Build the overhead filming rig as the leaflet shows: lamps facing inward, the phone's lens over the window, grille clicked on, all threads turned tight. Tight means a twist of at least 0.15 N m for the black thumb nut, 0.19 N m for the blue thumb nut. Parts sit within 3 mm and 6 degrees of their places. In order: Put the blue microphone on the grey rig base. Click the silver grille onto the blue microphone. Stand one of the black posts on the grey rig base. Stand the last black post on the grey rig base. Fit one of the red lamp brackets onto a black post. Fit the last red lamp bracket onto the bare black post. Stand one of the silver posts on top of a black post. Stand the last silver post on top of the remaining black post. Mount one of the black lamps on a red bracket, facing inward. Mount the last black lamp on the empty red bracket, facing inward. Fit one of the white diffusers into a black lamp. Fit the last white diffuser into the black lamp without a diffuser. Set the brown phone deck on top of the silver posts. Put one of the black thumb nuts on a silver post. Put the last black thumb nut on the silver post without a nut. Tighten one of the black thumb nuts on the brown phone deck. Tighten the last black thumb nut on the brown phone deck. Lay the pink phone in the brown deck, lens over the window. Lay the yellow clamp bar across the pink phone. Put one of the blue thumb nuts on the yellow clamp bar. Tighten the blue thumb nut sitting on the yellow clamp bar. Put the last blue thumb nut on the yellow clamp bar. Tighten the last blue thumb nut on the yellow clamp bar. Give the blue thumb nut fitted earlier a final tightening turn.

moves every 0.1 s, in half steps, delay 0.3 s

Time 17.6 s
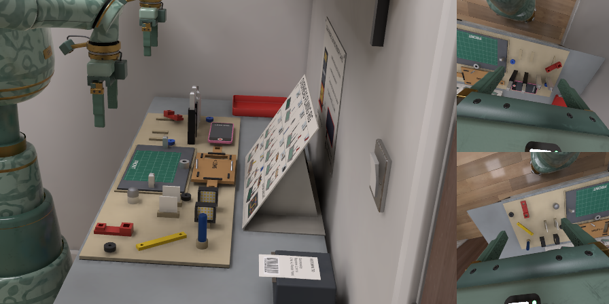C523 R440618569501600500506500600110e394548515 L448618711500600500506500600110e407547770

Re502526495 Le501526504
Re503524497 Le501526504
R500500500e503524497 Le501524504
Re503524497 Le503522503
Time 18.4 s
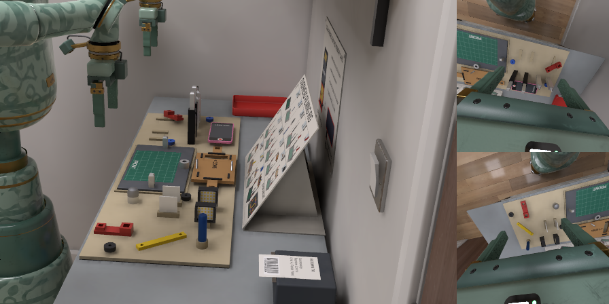C523 R440618569501600500506500600110e395558513 L448618711500600500506500600110e408557772

Re506528498 Le505528502
Re506524498 Le505524502
Re506520498 Le504520501
Re506518500 Le504518501
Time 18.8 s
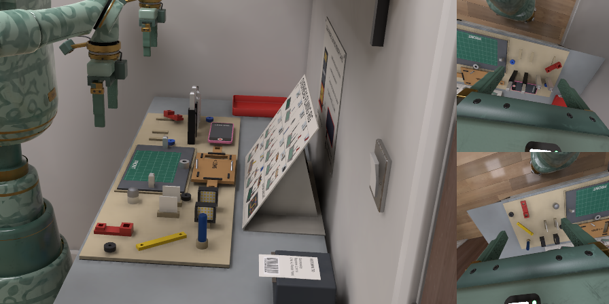C523 R440618569501600500506500600110e395564512 L448618711500600500505500600110e408563772

R500502500e504516501 Le504516501
Re504514501 Le504514501
Re504510499 L499502498500500500500e503512501
Le506512498
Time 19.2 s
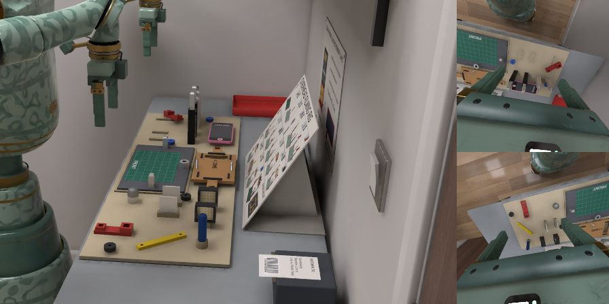C523 R440618569501600500506500600110e396568512 L448618711500600500506500600110e409567773

hold
Re502508499 Le502506499
L498502501
Re502506499 Le500504500
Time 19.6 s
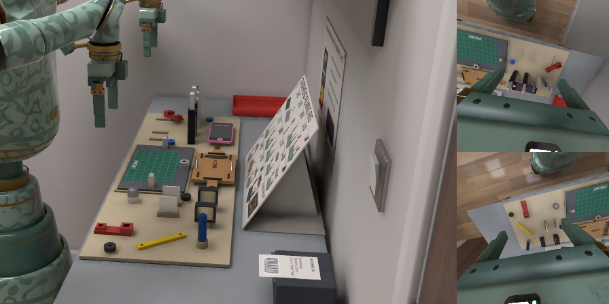C523 R440618569500600500506500600110e397571512 L448618711500600500506500600110e410570773

hold
hold
hold
E506498
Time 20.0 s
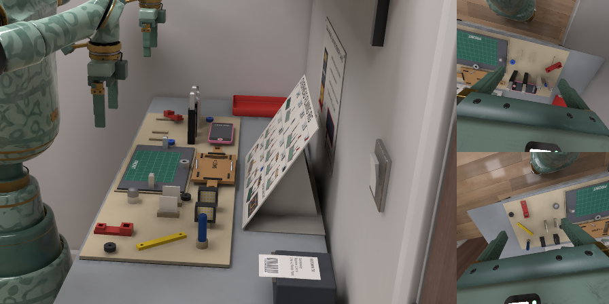C523 R440618569500600500506500600110e397572512 L448618711500600500506500600110e410571773

E526494
E550488
E564484
E556486
hold
